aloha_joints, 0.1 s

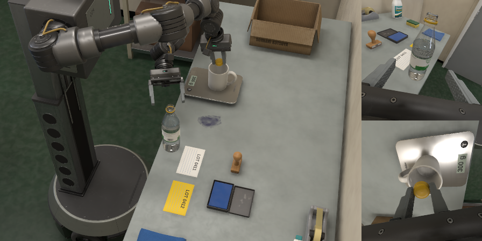R joints 103 -19 -111 68 -62 12 -95, 531 146 154, 15 13 -98, -98 -10 -16, 30. L joints 66 22 -114 125 20 -39 -123, 397 -98 140, 36 -88 -32, -93 -38 0, 98. Torso joints 843. Camera 780 -1294 1428, -18 64 -74, 96 27 0
[1.153, 0.388, -1.992, 2.177, 0.345, -0.672, -2.143, 0.89, 1.790, -0.331, -1.943, 1.195, -1.087, 0.204, -1.665, 0.28, 0.843]

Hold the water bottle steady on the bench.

[1.152, 0.388, -1.992, 2.177, 0.345, -0.673, -2.144, 0.89, 1.790, -0.331, -1.943, 1.195, -1.087, 0.205, -1.666, 0.00, 0.843]
